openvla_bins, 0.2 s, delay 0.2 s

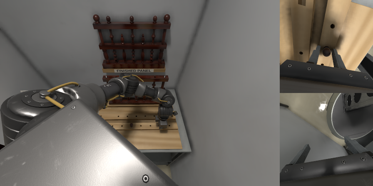R 206 862 564, -1 63 78, -77 -50 40, 110. L 148 231 826, 0 64 77, 1 77 -64, 38. Base. Head 39 50. Camera 1608, 0 -64 -77

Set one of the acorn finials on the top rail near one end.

128 128 128 128 128 128 255 128 128 128 128 128 128 88 128 128 128 128 128
